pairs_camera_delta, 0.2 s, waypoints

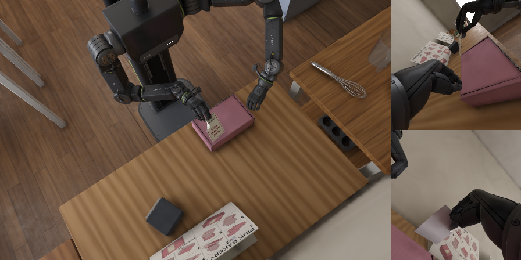R 57 -55 1274, 56 83 2, 20 -11 -97, 0, tips 13 37 102, 18 43 106, 5 45 105, -10 37 100, -22 39 91. L 247 -109 1327, -6 54 84, 60 -65 46, 0, tips 12 -37 104, 18 -45 105, 3 -42 105, -11 -42 102, -23 -44 92. Base. Camera 2122, -9 -37 -93

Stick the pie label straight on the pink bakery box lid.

R: position x=+45 y=-44 z=+15 rotation rx=-0.4 ry=+0.2 rz=+2.4 thumb thumb_x=+3 thumb_y=+28 thumb_z=-17 index index_x=-3 index_y=-29 index_z=-19 middle middle_x=-1 middle_y=-12 middle_z=-8 ring ring_x=+0 ring_y=+0 ring_z=+0 little little_x=-1 little_y=+0 little_z=+0 | L: position x=+0 y=+0 z=+0 thumb thumb_x=+0 thumb_y=-4 thumb_z=-1 index index_x=+0 index_y=+2 index_z=-1 middle middle_x=+0 middle_y=+2 middle_z=-1 ring ring_x=+0 ring_y=+0 ring_z=+0 little little_x=+0 little_y=-1 little_z=+0 | base forward=+0 left=+0 turn_left=+0.0
